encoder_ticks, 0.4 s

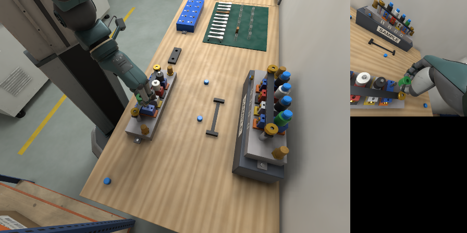R joints -1 62 140 -60 0, 394 20 143, 1 0 -100, 100 2 1, 21, tips 15 28 124, 21 64 125, 4 64 125. Torso joints 884. Base. Camera 679 -116 524, -37 34 -86, 73 68 -5
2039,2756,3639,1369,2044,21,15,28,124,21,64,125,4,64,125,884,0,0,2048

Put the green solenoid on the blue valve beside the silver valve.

2005,2777,3642,1345,2046,6,16,41,121,21,56,123,4,60,124,884,0,0,2048
